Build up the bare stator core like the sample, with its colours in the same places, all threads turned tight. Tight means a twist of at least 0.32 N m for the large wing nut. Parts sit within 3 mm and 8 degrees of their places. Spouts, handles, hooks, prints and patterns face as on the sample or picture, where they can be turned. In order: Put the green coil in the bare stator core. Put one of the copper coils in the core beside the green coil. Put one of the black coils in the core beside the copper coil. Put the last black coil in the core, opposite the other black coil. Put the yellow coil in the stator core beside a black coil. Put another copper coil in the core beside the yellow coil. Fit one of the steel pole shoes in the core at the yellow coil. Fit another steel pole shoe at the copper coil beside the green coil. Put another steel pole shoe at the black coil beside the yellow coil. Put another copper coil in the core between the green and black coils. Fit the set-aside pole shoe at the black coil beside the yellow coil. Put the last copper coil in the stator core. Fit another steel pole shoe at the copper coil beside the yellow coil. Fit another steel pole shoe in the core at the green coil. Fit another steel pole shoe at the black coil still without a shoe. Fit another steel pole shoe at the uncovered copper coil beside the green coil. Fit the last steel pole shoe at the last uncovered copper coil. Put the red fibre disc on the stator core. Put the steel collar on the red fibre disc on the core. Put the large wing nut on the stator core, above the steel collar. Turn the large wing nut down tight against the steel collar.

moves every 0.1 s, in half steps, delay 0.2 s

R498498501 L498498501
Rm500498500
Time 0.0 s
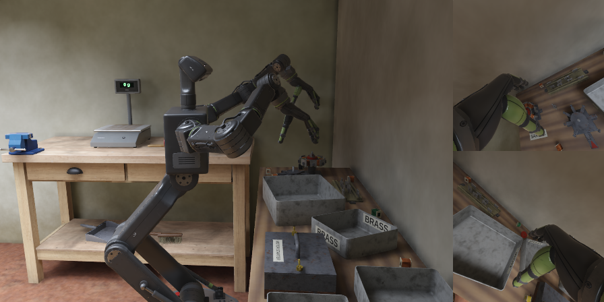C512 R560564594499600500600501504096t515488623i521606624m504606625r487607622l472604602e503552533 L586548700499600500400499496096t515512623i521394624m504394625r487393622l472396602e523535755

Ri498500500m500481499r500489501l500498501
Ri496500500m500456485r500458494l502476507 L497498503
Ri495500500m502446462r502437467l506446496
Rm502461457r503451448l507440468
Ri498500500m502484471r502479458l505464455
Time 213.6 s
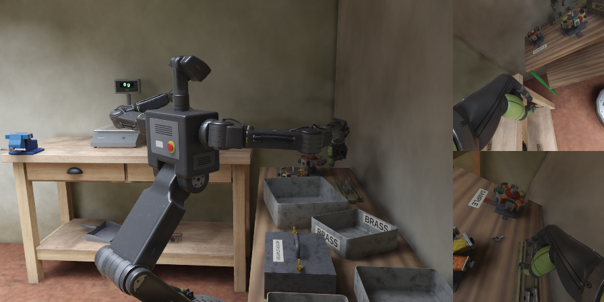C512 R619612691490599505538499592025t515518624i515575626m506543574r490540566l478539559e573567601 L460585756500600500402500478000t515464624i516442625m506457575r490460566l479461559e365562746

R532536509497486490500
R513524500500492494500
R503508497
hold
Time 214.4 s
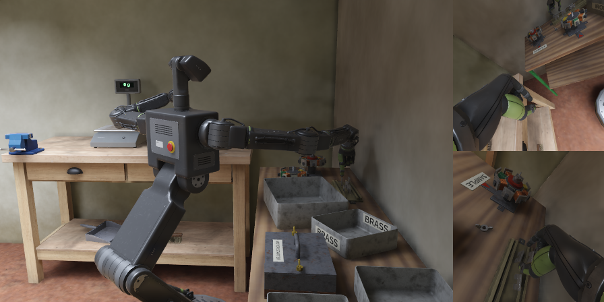C512 R630620694499600502523499597025t515518624i515575626m506543574r490540566l478539559e572572619 L459585756500600500402500478000t515464624i516442625m506457575r490460566l479461559e364562746

R501524498503500497500
R501526498
R499524498
R499516498
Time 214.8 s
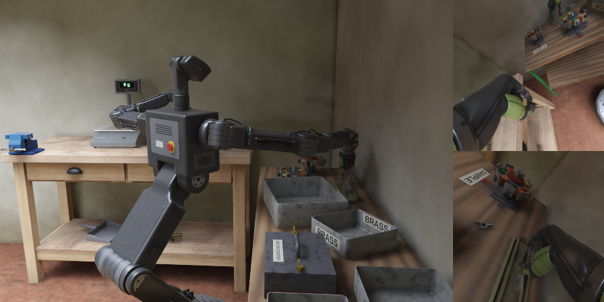C512 R631625694500600503523497597025t515518624i515575626m506543574r490540566l478539559e572574618 L459585756500600500402500478000t515464624i516442625m506457575r490460566l479461559e364562746

hold
hold
Rt500505500i500494500
R498498499
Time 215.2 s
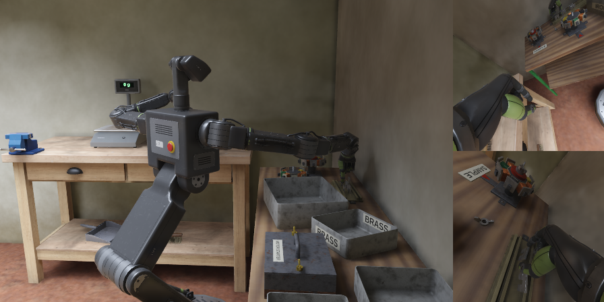C512 R631628694500600503523497597025t515518624i515575626m506543574r490540566l478539559e572576619 L460585756500600500402500478000t515464624i516442625m506457575r490460566l479461559e364562746

Rt500505500i500494500
Rt500504500i500494500
Rt500504500i500493500
Rt500503500i500496499
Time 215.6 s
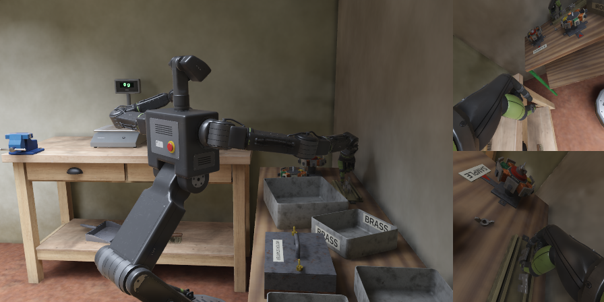C512 R631628694501600503523497597017t515523624i515569626m506543574r490540566l478539559e572576619 L459585756500600500402500478000t515464624i516442625m506457575r490460566l479461559e364562746

Rt501509498i501491497m500500498r500500498l501500499
Rt501515496i502485495m500500497r500500497l501500497
R499498498t501516495i502485495m500500497r500500497
Rt501517495i502484495m500500497r500500497l501500497
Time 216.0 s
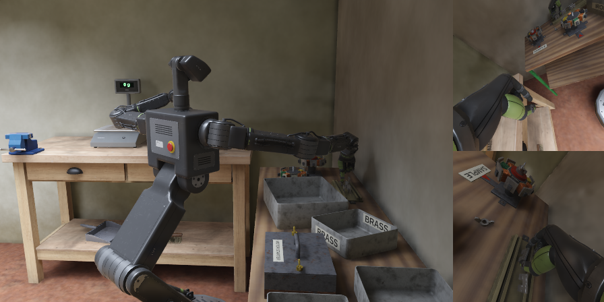C512 R631628694501600503523497597016t515524625i515567625m506543573r490540565l479539559e572576619 L459585756500600500402500478000t515464624i516442625m506457575r490460566l479461559e364562746

Rm500500497r500500497
Rt501517496m500500497r500500497l500500498
Rt501516496m500500497r500500497l500500498
R499496498
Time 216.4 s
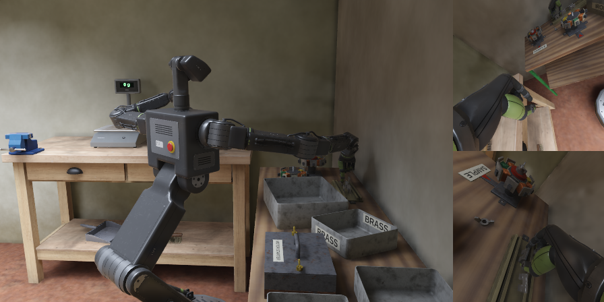C512 R631628694500600503523497597015t515525624i515566625m506543569r490540561l479539555e572576619 L459585756500600500402500478000t515464624i516442625m506457575r490460566l479461559e364562746

R499486498m500500497r500501497l500501498
R499474498
R497458497501500502500
R491446497501500504500m500501498r499501499l500501499
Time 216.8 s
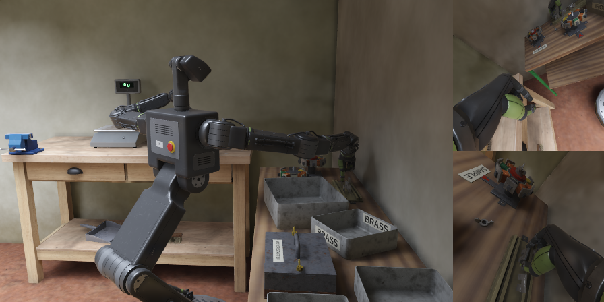C512 R631627694501600503523497597015t515525624i515566625m506543566r491541558l479540553e572575619 L460585756500600500402500478000t515464624i516442625m506457575r490460566l479461559e364562746

R470434490503496510500e508468472
R447434484503494516500
R431444479502494520500t501517496m500501499r500501499l500501499
R420458476502492522500
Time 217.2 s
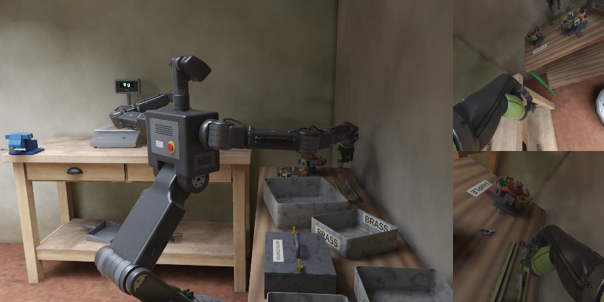C512 R628616694497600504522497597015t515525624i515566625m507544563r490542557l478541552e573570615 L460585756500600500402500478000t515464624i516442625m506457575r490460566l479461559e364562746

R413472476503490524500
R411482475503490524500
R413496476503492524500
R420506478503492524500e494508460
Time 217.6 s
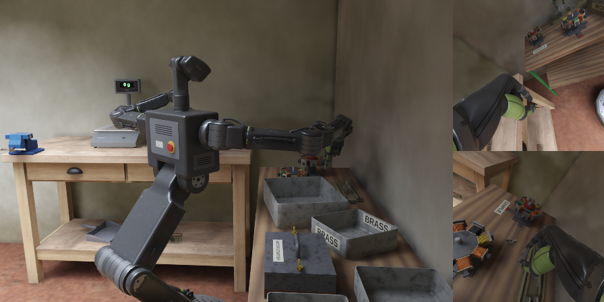C512 R611607689481598505516498599016t515525624i515566625m506545563r490542556l478542551e573568603 L459585756500600500402500478000t515464624i516442625m506457575r490460566l479461559e365562746

R443516486501494518500
R470518492501496510500
R486512496500498506500
hold
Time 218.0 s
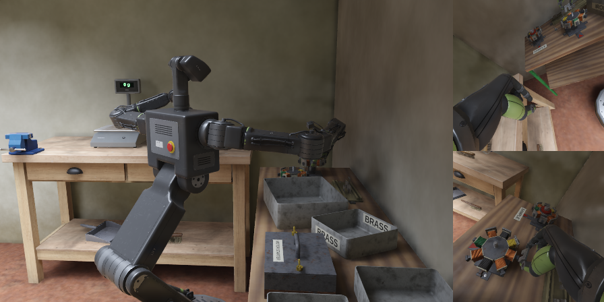C512 R593608685466594505511498599016t515525624i515566625m506545563r490542556l478542551e572570594 L459585756500600500402500478000t515464624i516442625m506457575r490460566l479461559e365562746

hold
R496504501
R494510502500502500500
R494508502
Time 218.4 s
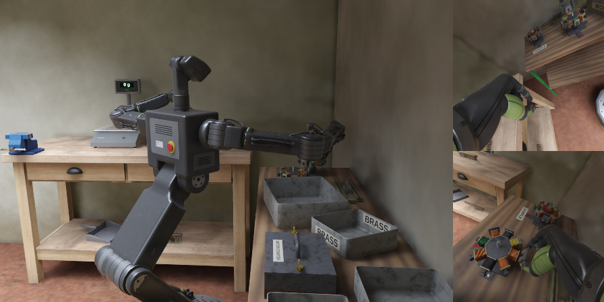C512 R592609685464593505510498599016t515525624i515566625m506545563r490542556l478542551e572571593 L460585756500600500402500478000t515464624i516442625m506457575r490460566l479461559e365562746

R498504499
R501502498
R501502498
R496500499499500490500
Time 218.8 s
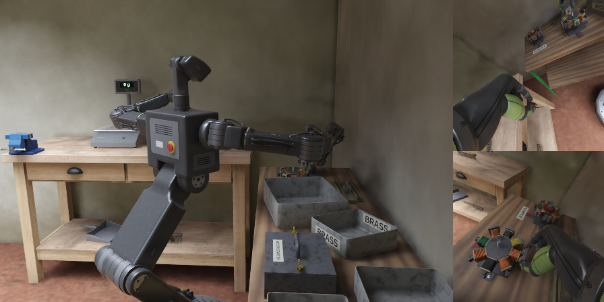C512 R592611685464593505511499599016t515525624i515566625m506545563r490542556l478542551e571572593 L460585756500600500402500478000t515464624i516442625m506457575r490460566l479461559e365562746

R490500501498500478500
R487498500497500470500
R485500498496500466500
R485506498496500466500
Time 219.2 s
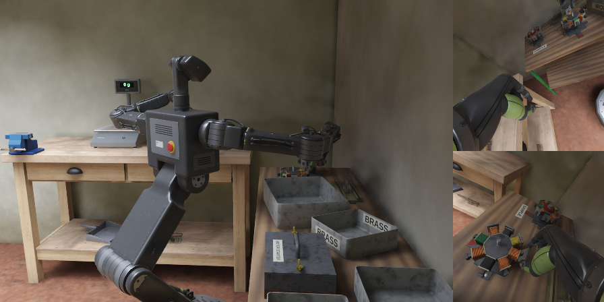C512 R591612685474596504511499599016t515525624i515566625m506545563r490542556l478542551e571571592 L460585756500600500402500478000t515464624i516442625m506457575r490460566l479461559e365562746

R487510498497500468500
R491508498498500480500
hold
R499508498
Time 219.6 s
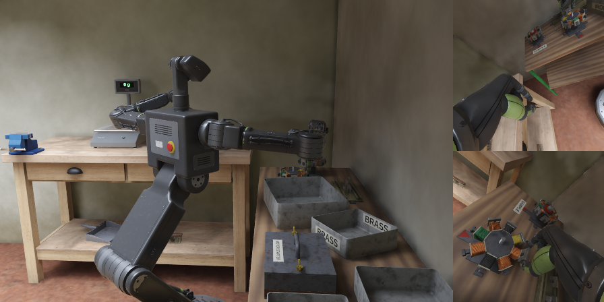C512 R589612686498600502511498599016t514525624i515566625m506545563r490542556l478542551e570569588 L459585756500600500402500478000t515464624i516442625m506457575r490460566l479461559e365562746

hold
Rt503521494i503480494m500500501
R499514496t505534487i506468487r500500501l501499501
R498520494t506542481i508461480
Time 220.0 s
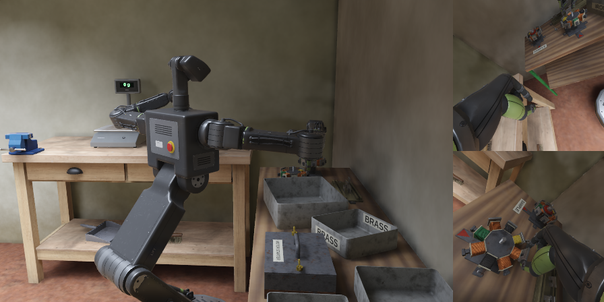C512 R589612686499600502511498599016t514525624i515566625m506545563r490542556l478542551e570568587 L459585756500600500402500478000t515464624i516442625m506457575r490460566l479461559e365562746

R498526492t506542481i508460480r500501500
R498530492l500500499
R498532494i508459479m500500499
R498534494
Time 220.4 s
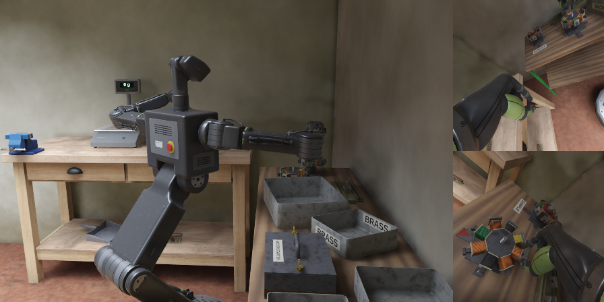C512 R589613685500600503511497599014t514527624i515566625m507545563r490543557l479541552e570569587 L459585756500600500402500478000t515464624i516442625m506457575r490460566l479461559e365562746

hold
hold
hold
R501522496t505536485i507462482
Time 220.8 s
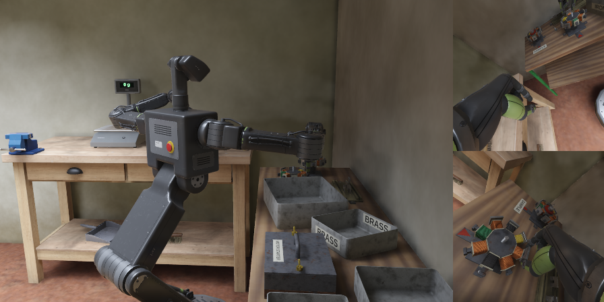C512 R588614685500600503511497599014t514527624i515567625m507545562r490543556l478541551e570569586 L459585756500600500402500478000t515464624i516442625m506457575r490460566l479461559e365562746

R501516498t504527491i505471489
R501508498t501510498i501490498
R501502498t500499500i500501500
Rt500498500i500503500
R499502498t501496500i501505500e501494502
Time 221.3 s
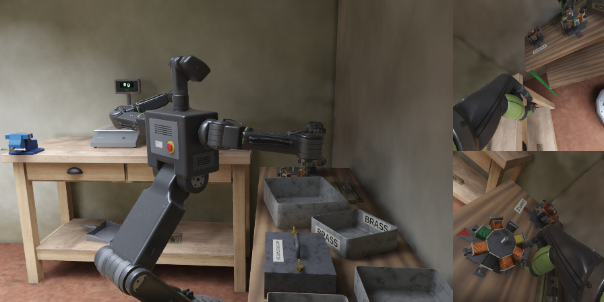C512 R588613685500600502511498599015t514526624i515567625m507545562r490543556l478541551e570569587 L459585756500600500402500478000t515464624i516442625m506457575r490460566l479461559e365562746

R500490500t501494500i501506500m500499505r500498503l500500503e501492502
R500474500502500499500t501505501i500501500m500498512r500497510l501498509e500490500 Le500504500
R499470498t501512501i499500500e501488498
R499472498502498499500i499500500e500492500 Le501506502
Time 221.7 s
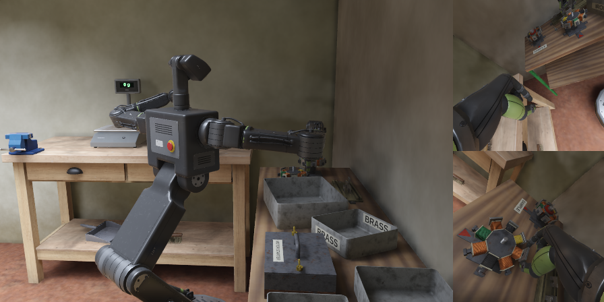C512 R589612686499600502511498599023t514521624i515574625m507544566r490542558l478541553e570568587 L460585756500600500402500478000t515464624i516442625m506457575r490460566l479461559e364561746

R499480498t501504498i501495499r500500501
Rt501506497i502488498m500501498r500500498l500500499
Rt500506497i501488498m500500497r500500497l500500498
Rt499500501i499494501m500500501r500500501l500499500
